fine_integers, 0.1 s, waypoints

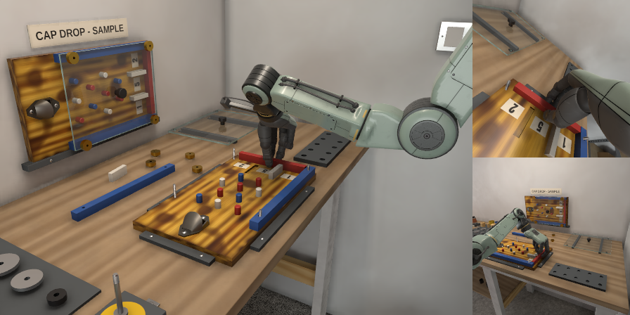R 522 275 40, 3 0 -100, 68 -73 2, 11, tips 20 42 148, 31 73 150, 7 72 150, -14 51 67. Base. Camera -375 684 455, 87 -30 -39, -32 -95 0
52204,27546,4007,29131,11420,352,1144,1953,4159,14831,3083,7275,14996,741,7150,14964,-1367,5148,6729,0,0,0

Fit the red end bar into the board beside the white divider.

52191,27535,3842,29130,11421,353,1535,1971,3902,14848,3104,7484,14992,740,7378,14973,-1362,5065,6784,117,-1,9
